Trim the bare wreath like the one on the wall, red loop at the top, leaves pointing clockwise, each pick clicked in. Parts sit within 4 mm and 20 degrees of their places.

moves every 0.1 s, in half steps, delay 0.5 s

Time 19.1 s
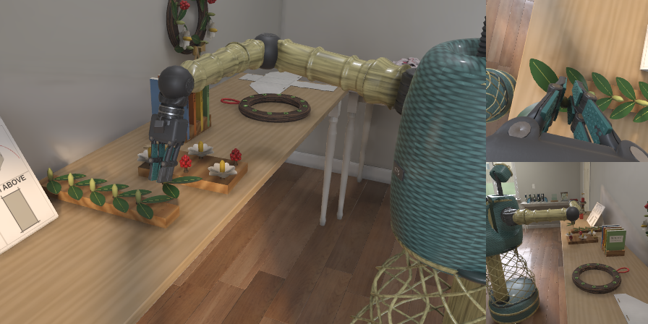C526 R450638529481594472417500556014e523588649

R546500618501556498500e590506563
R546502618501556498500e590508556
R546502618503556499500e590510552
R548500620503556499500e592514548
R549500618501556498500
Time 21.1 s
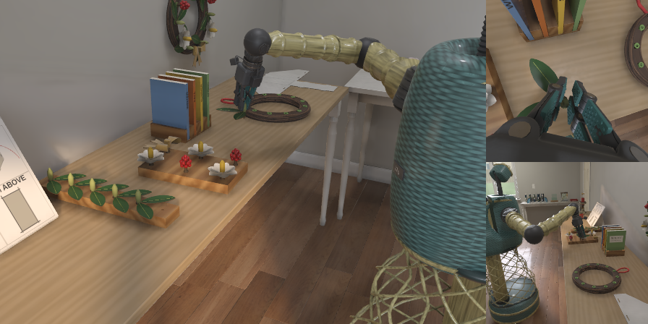C526 R502635657484594529589501546014e618601694

R553500616503556499500
R553500616503556499500e533502497
R552500610501554498500e525498497
R542498588501546498500
R530498561503534499500
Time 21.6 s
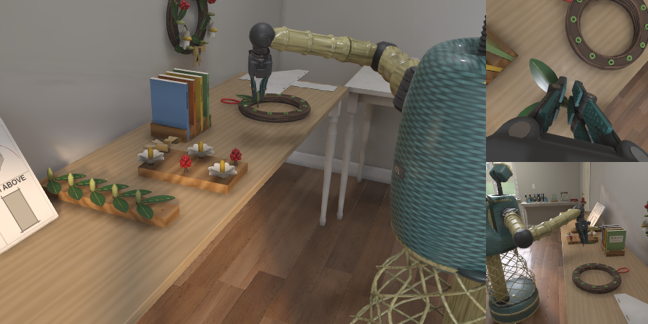C526 R516635688501595532600500495014e632604693

R515498528
R505496503503504499500
hold
hold
R497514486
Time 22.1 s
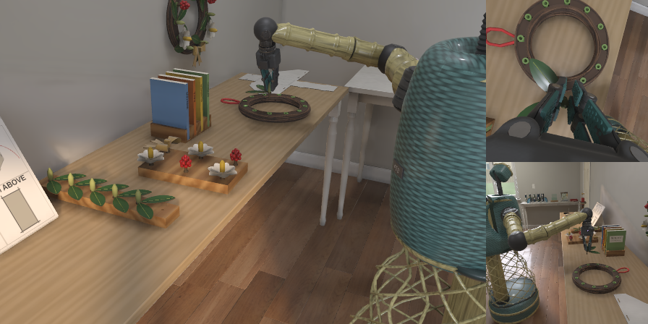C526 R529636715515595528588500452014e638605692

R496536488
R495548490
R497546493
R498540496
R499534497500500500500
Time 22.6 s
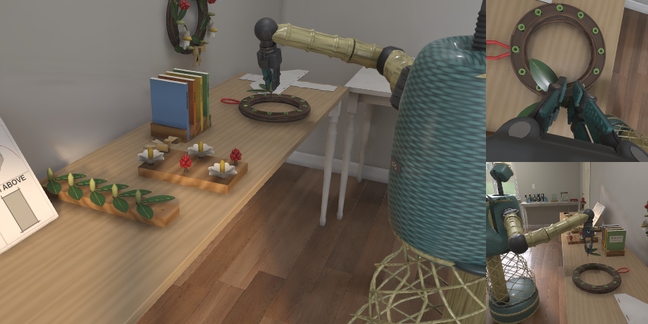C526 R529638717516594529587500451014e638605692

R499534497
R501534498
R500532500
R500534500
R500542500
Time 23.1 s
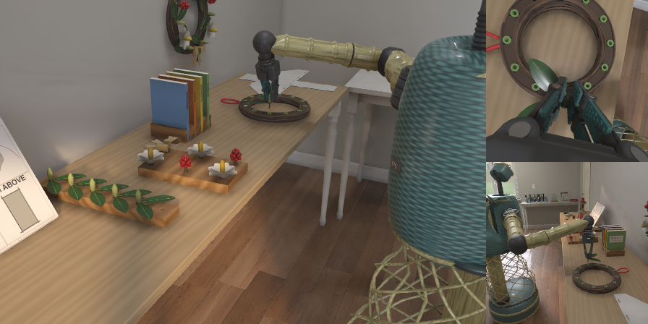C526 R528649716517594530587500451014e639606692

R500546507
R503546514
hold
R507532523
R507520519
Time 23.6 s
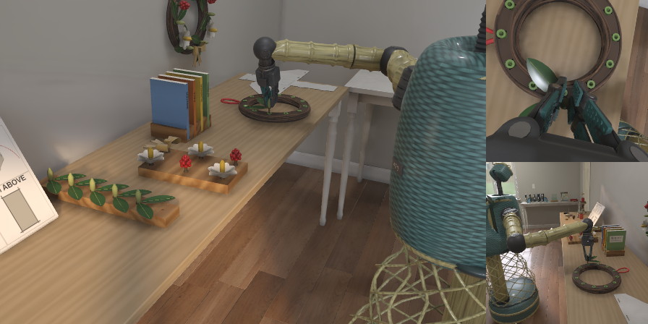C526 R528653714515594531587503451014e640606692

R509516515e507492500
hold
hold
hold
R503504499504500498500
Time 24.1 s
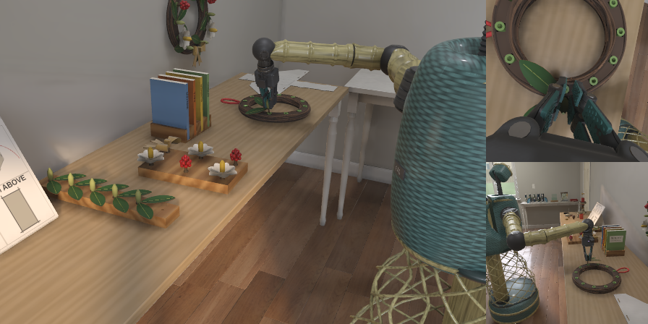C526 R527654714515595527587500451013e639606692

R499492490500502500500
R503484492492506505500
R506482501485510509500
R506486506480512513500
R505490503480512513500
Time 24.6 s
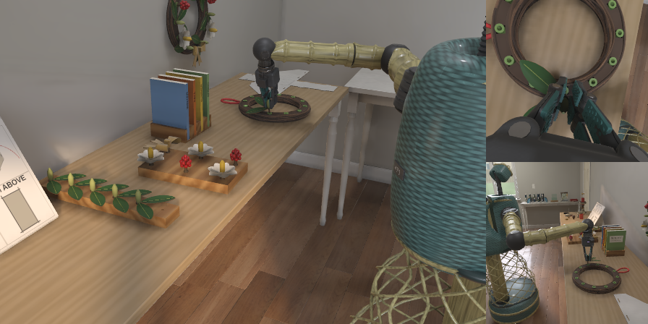C526 R528654714515595529587501451013e640605692

R506494501483512513500
R507496500486510510500
R507494497
hold
hold
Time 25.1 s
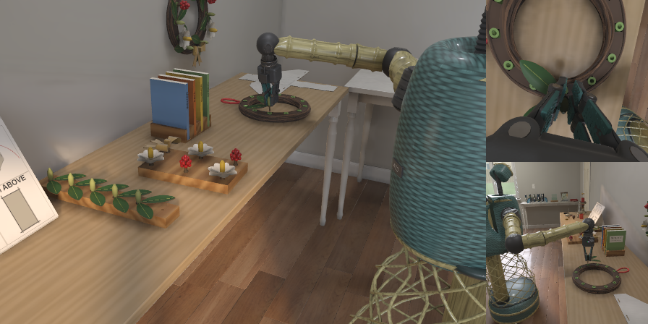C526 R529653717509599514582501443013e643608691

hold
hold
hold
R500498493
R498500492
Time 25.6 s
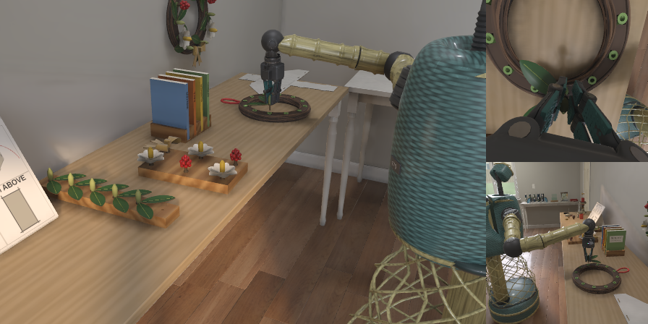C526 R530652718504600507580501439013e646609691

hold
hold
hold
R500490500
R499474497
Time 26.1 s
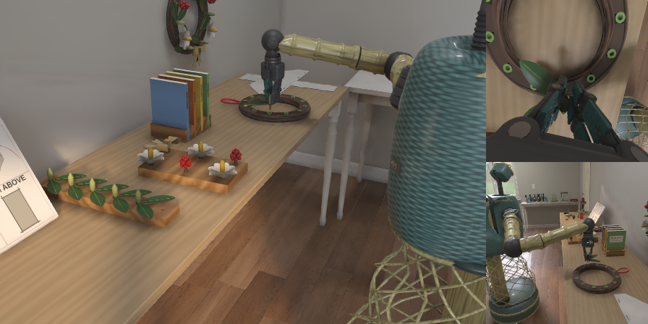C526 R530652717504600508580501440013e646609691

R496444483500496500500
R491422469500492500500
R486426444500488500500
R482446420498482499500
R477470405498478499500
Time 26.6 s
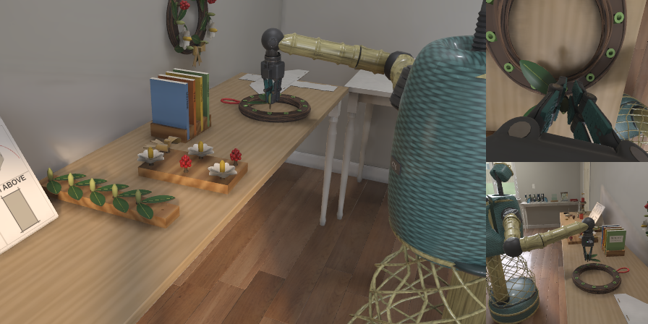C526 R530649716504600508580501439013e646609691

R474488399498476499500e481486504
R475498397498476499500
R475502397498476499500
R474502399498476499500
R473504400498476499500
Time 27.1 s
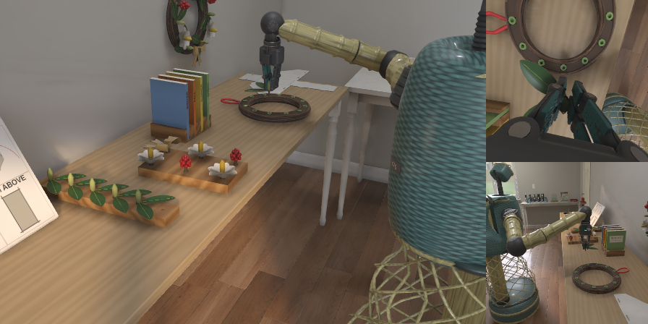C526 R526633701503600508587502451013e640608692

R473504400497476501500
R474504401497476501500
R475506404497476501500
R476506407497476501500
R475506409498476499500
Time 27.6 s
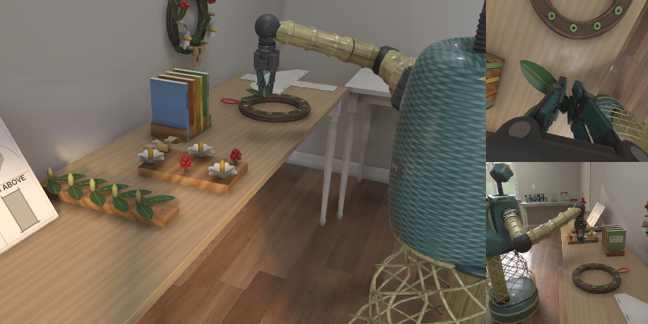C526 R519632673502600509596501472013e631605693

R475506409498476499500
R475506409497476501500
R476504407497476501500
R476500402497476501500
R477498401498478499500
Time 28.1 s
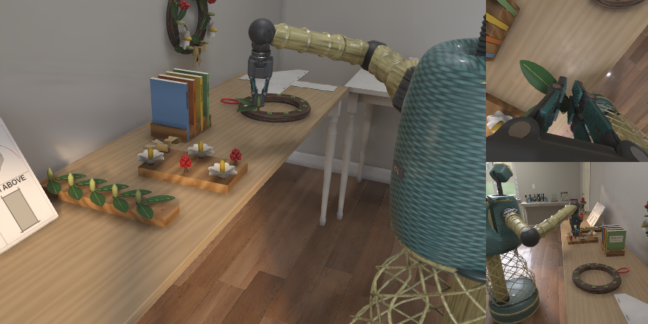C526 R512632645499600509600501494013e617601694

R481496417500482500500
R488498440499486502500
R495500471
R499500494
hold
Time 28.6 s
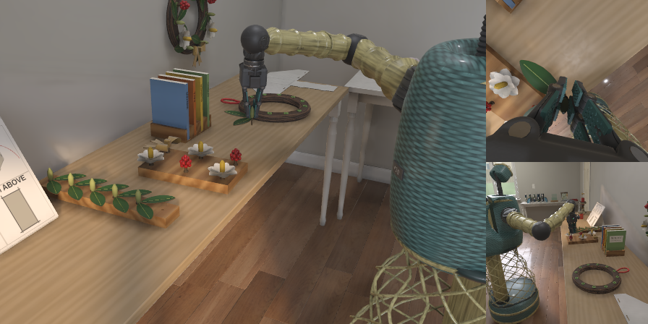C526 R505633620498600508599501516013e597595692

hold
hold
hold
R501500503
hold
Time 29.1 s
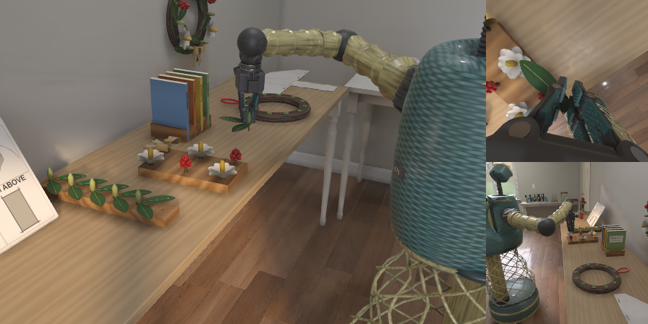C526 R503633612497600507598501522013e591593690

R502500501
hold
hold
hold
B506500502
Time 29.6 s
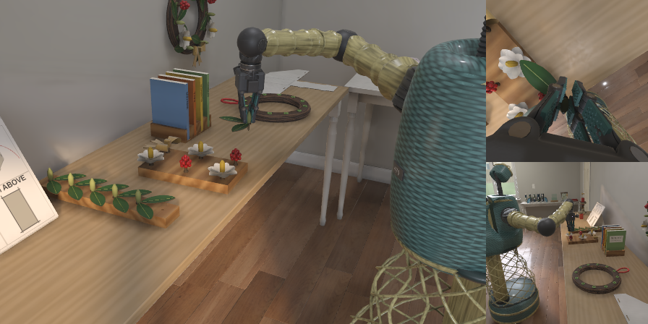C526 R503633612497600507598501522013e592593690

B519500505
R494500499501500498500 B533500509
B544500512
B553501515
R501500498 B558501517
B560501516
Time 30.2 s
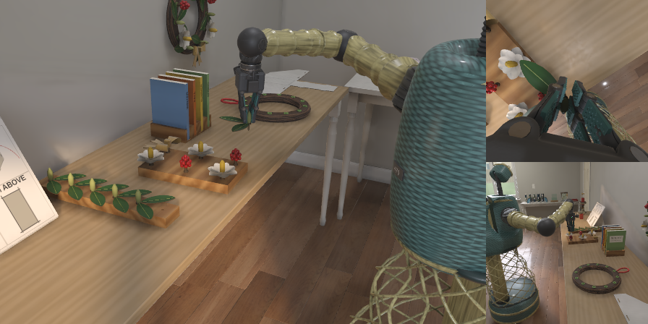C526 R502632611496600507597502522013e587593690

B558501516
B553501515
B544501512
B532500508
B517500504
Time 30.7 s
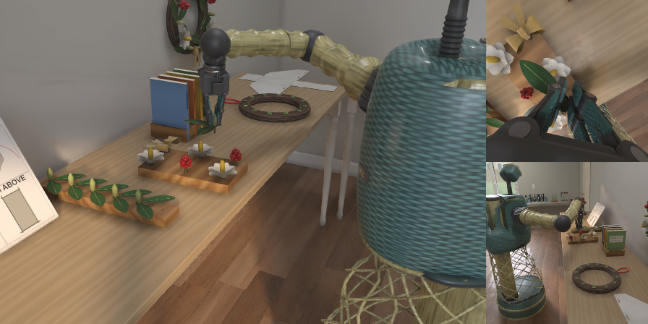C526 R469633601497600507596501527013e548593683

B505500500
B500500493
B500500482
B500500471
R502500501 B499500462
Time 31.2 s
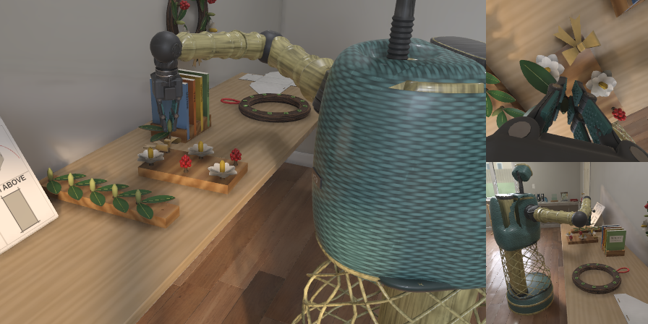C526 R442633591497600507595500532013e521593678

B499500453
R504496500 B500500445
B500500438
B500500432
B500500427
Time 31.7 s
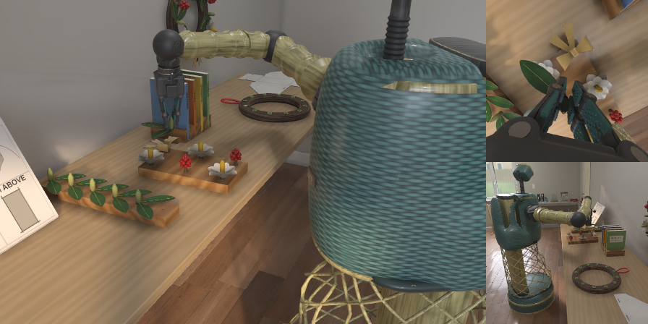C526 R446633598497600507596501527013e530593681

B500500423
R501500498 B500500421
B500500420
B500500420
B500500421
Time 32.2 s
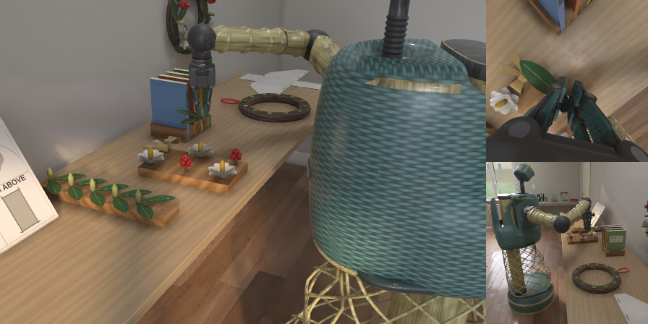C526 R474633630499600507600501503013e581593691

B500500423
B500500427
B500500433
R498498499 B500500439
B500500446
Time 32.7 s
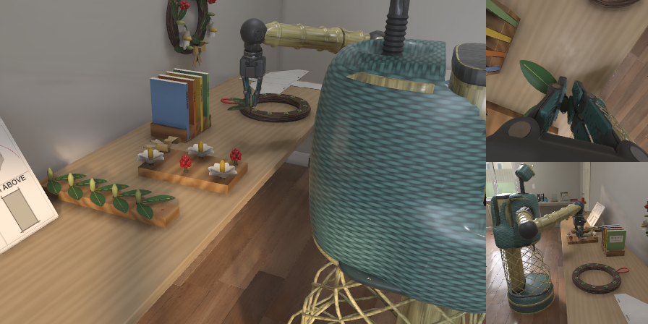C526 R517633659501600507596501473013e637593685

B500500454
R497500498 B500500462
B500500471
B500500482
B500500492
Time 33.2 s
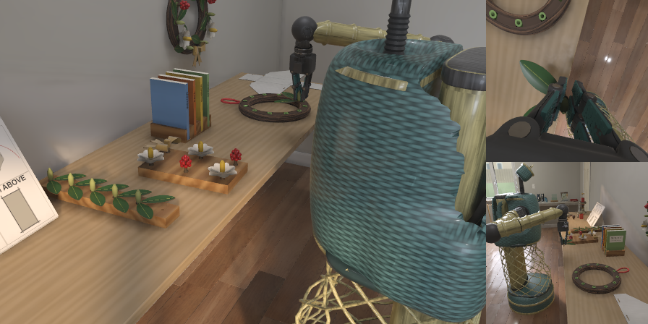C526 R559633673503600507586501450013e680593668

R496498500
hold
hold
hold
R481498516
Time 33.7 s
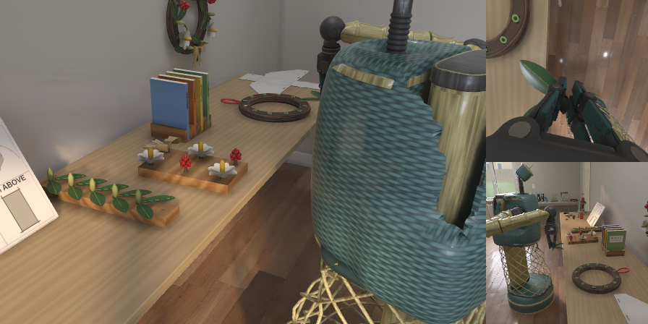C526 R578633675503600507580501440013e694593659

R459498536
R437500552
R425504564
R425518567
R426534565
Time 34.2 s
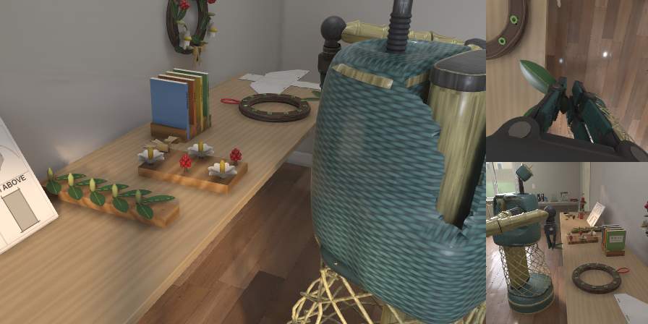C526 R578633675504600507580501440013e693592660

R428542563e429498534
R426542565502502501500e428502533
R424526568e424496531
R423508567e421492528
R436502554
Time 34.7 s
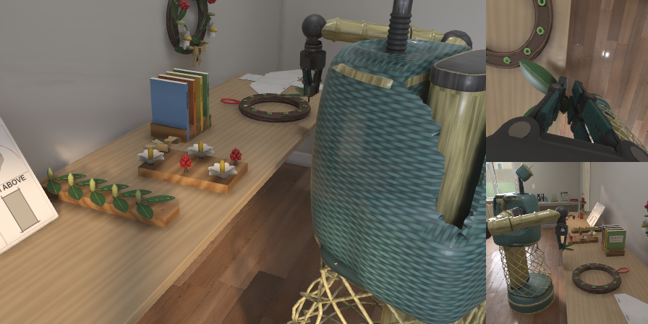C526 R560636691504600506580500440013e675587671

R454502540
R476500520
hold
R499498497502500501500
hold
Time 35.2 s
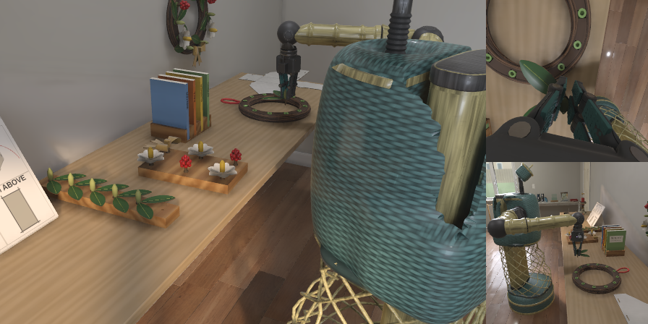C526 R540643709505600506580500440013e654586679

hold
hold
R503498499
R504500500
hold
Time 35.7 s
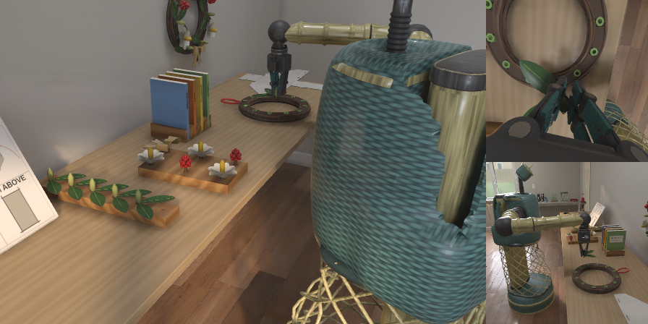C526 R535643713504600507580501439013e650585680

hold
hold
R483508513
R468520525
R468534525
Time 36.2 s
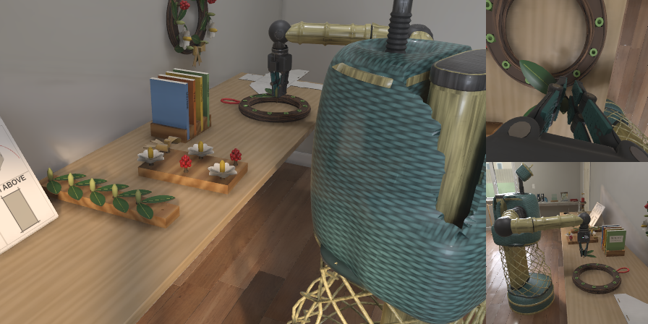C526 R536643713504600507580501439013e651586680

R479540518
R491538506
R496532500
R497528498
R498526499
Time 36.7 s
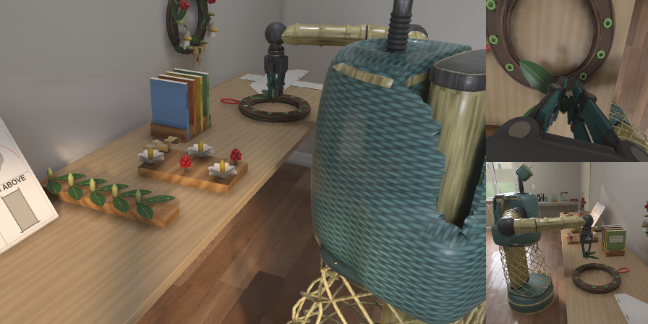C526 R531648717504600506580500439013e645586681

R501516498
R501506498
hold
hold
R498512499
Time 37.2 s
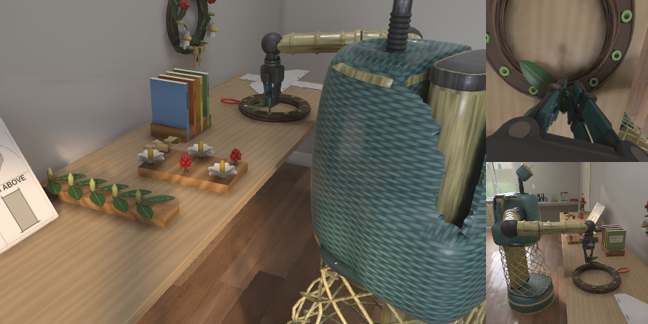C526 R530657718504600507580501440013e643589682

R498524499
R500526500e499518502
R500518500e503512499
R500514500e500506500
hold
R498504499
